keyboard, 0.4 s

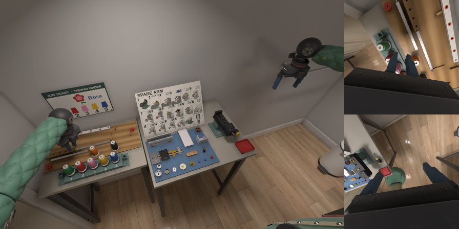R 612 533 717, 0 100 0, 99 0 13, 110. L -514 716 451, -20 98 -6, 35 13 93, 22. Base. Camera 1722, 0 73 69, 100 0 0

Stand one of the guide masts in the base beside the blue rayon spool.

R> s1 L> d24 f50 w68 i5 q25 j14 B 0 0 0.1
